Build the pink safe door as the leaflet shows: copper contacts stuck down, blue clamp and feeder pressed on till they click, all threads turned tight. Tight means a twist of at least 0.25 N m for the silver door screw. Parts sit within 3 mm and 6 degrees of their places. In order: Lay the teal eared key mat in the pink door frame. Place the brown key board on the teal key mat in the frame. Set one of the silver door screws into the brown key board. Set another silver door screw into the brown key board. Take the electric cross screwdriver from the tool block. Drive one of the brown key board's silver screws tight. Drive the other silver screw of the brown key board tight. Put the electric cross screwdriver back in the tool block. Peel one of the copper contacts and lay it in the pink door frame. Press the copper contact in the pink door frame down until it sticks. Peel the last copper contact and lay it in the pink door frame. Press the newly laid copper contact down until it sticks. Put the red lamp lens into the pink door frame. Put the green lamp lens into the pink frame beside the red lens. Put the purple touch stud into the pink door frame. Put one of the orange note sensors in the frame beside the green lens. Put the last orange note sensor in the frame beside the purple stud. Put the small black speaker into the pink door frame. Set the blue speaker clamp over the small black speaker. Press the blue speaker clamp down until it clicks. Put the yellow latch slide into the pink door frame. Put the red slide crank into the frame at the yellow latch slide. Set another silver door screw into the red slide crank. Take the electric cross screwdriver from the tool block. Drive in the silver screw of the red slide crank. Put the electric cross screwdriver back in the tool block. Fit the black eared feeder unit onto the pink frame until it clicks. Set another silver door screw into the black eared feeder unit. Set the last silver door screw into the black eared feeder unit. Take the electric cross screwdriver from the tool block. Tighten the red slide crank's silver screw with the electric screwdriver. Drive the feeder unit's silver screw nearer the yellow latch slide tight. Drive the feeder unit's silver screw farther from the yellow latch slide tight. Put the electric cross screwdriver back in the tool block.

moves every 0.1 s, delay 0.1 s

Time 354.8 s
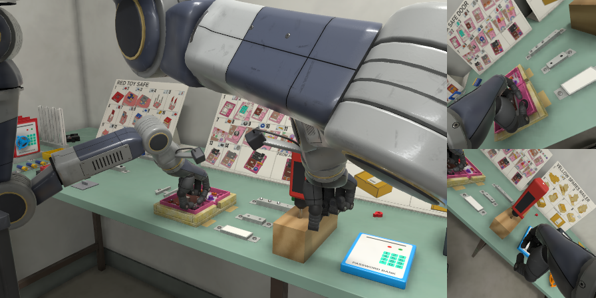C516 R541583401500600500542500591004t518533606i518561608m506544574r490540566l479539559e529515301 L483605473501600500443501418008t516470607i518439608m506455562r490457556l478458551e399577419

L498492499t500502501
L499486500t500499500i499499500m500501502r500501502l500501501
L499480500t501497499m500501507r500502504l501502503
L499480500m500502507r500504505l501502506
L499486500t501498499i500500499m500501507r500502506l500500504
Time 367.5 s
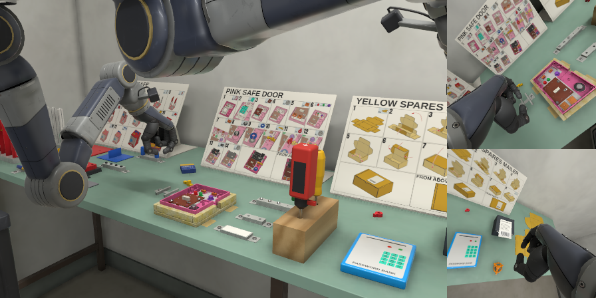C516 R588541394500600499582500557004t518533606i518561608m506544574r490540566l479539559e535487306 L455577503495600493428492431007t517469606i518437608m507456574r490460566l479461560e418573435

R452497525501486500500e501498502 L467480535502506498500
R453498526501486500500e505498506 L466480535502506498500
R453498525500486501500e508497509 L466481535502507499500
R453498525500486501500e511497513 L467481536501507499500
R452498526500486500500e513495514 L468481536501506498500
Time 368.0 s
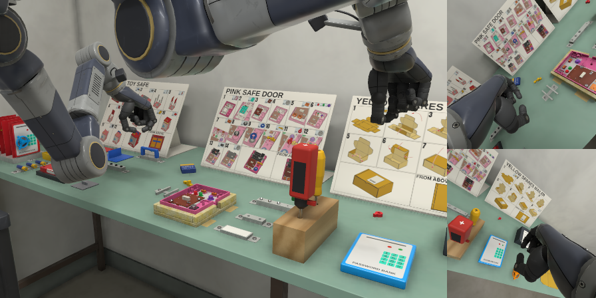C516 R563540408500600500565500576004t518533606i518561608m506544574r490540566l479539559e538485309 L437566522497600496420496440007t517469606i518437608m507456574r490460566l479461560e422564455

R452498525500486500500e518505518 L467481536502506498500
R452498525500485501500e522512523 L467481535502506499500
R455498524500486501500 L469481533502506499500
R467498517500490500500 L477486524501504499500
R481499509500494500500 L486491514501502499500
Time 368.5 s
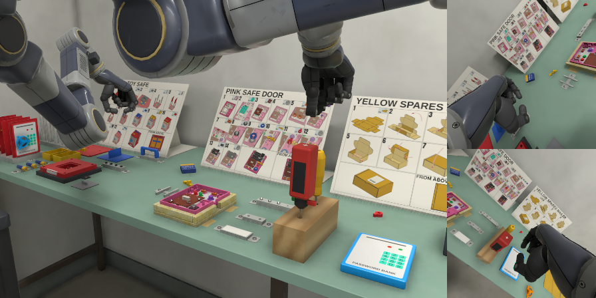C516 R539539422501600499543500590004t518533606i518561608m506544574r490540566l479539559e548487321 L421557541500600499414499449007t517469606i518437608m507456574r490460566l479461560e416551474

R491499503 L493495505501501500500
L498498500
hold
hold
hold
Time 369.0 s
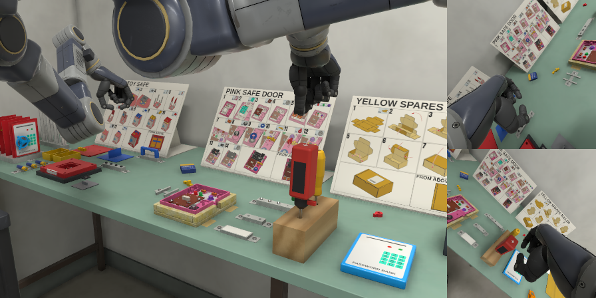C516 R537539422500600499542500591004t518533606i518561608m506544574r490540566l479539559e549487323 L420556542500600499413499450007t517469606i518437608m507456574r490460566l479461560e415550476

hold
hold
R500500499
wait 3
Re502505502
Re505516502
Re507525503
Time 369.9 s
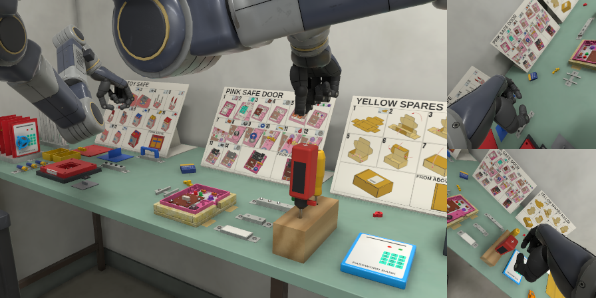C516 R538539422500600499542500591004t518533606i518561608m506544574r490540566l479539559e550490323 L420556542500600499414499450007t517469606i518437608m507456574r490460566l479461560e415550476

Re506522504
hold
hold
hold
B500501500
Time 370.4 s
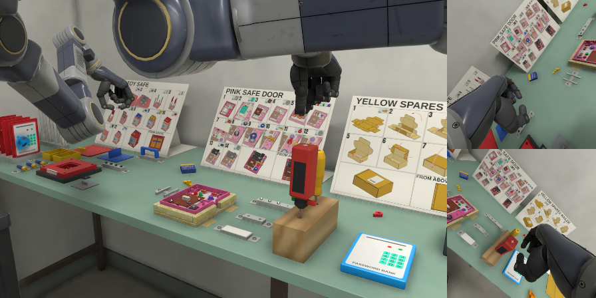C516 R538539423500600500542500591004t518533606i518561608m506544574r490540566l479539559e551495324 L420556542500600499414499450007t517469606i518437608m507456574r490460566l479461560e415550476

B500505500
B500512500
B500519500
B500525500
B500531500
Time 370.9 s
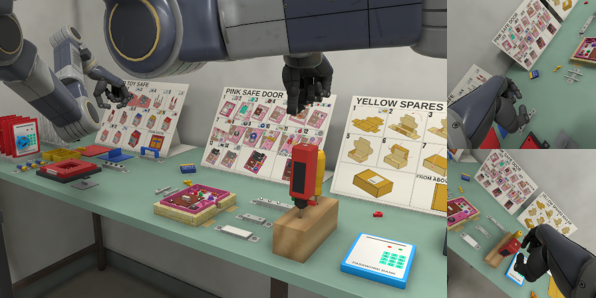C516 R532539427500600500542500591004t518533606i518561608m506544574r490540566l479539559e545495328 L414556546499600499414499450007t517469606i518437608m507456574r490460566l479461560e409550480

B500537499
B500543499
B500548499
B500553499
B501557499
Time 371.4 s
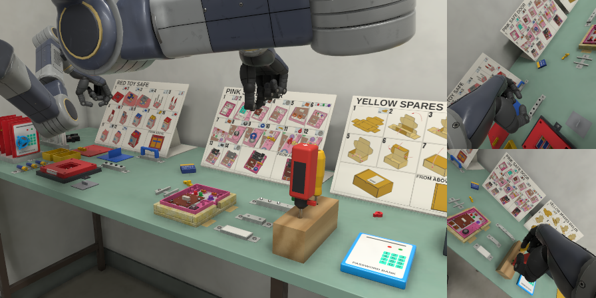C516 R512539440500600500542500591004t518533606i518561608m506544574r490540566l479539559e524495341 L395556560500600499413499450007t517469606i518437608m507456574r490460566l479461560e390550494

B501561499
B500564499
B500567499
B500569499
B500570499
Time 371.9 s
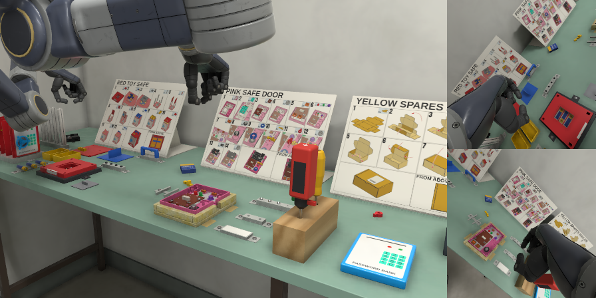C516 R480539462500600500543500590004t518533606i518561608m506544574r490540566l479539559e495495361 L363556583500600499413499450007t517469606i518437608m507456574r490460566l479461560e361550515

B500571499
B500572499
B501571499
B501570499
B500569499
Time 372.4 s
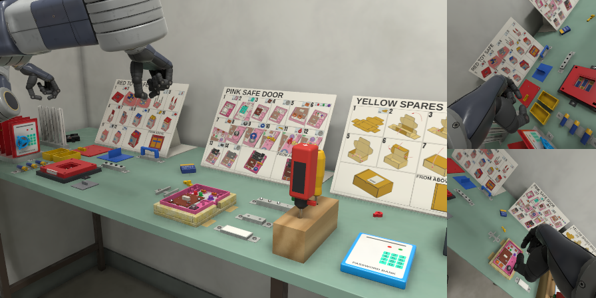C516 R448539485500600499543500590004t518533606i518561608m506544574r490540566l479539559e463495383 L332556606500600499413499451007t517469606i518437608m507456574r490460566l479461560e330550537

B500567499
B500564499
B500561499
B500557499
B500552499
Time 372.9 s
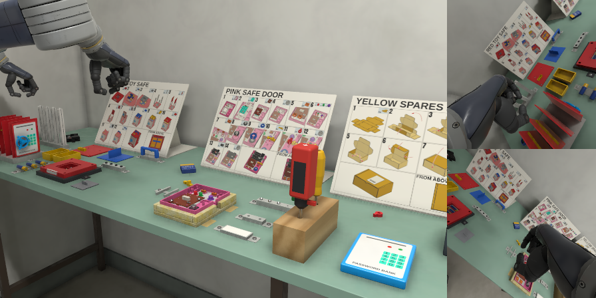C516 R420539504500600499544500590004t518533606i518561608m506544574r490540566l479539559e435495403 L305556625500600499413499451007t517469606i518437608m507456574r490460566l479461560e302550557

B500547499
B501543499
B501537499
B500531499
B500525500
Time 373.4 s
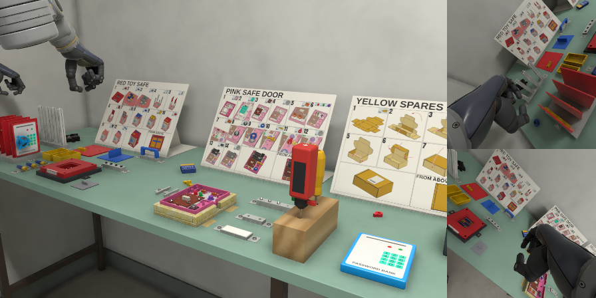C516 R405539515500600499544500590004t518533606i518561608m506544574r490540566l479539559e417495415 L290556637500600499413499451007t517469606i518437608m507456574r490460566l479461560e284550570

B500519500
B500512500
hold
hold
hold
